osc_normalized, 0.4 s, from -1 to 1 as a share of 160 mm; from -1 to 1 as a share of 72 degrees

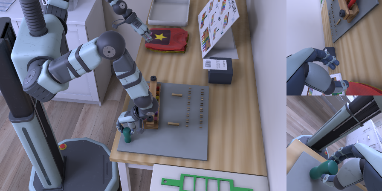R 347 -219 854, -1 -1 -100, -88 47 0, 27, tips 13 19 104, 20 59 105, 5 58 105, -9 34 52. L 480 310 932, 45 27 -85, -50 86 0, 36, tips 13 -15 104, 20 -64 105, 5 -64 105, -8 -34 56. Base. Camera 379 -1062 1908, 4 70 -71, 100 -9 -4

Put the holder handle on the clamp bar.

[0.000, -0.001, 0.091, 0.000, 0.000, 0.000, 0.69, 0.000, 0.000, 0.000, 0.000, 0.000, 0.000, 0.000, 0.000, 0.000, 0.000, 0.007, -0.021, 0.000, 0.000, 0.000, 0.000, 0.000, 0.000, 0.10, 0.000, 0.000, 0.000, 0.000, 0.000, 0.000, 0.000, 0.000, 0.000, 0.000, 0.000, 0.000, 0.000, 0.000, 0.000]
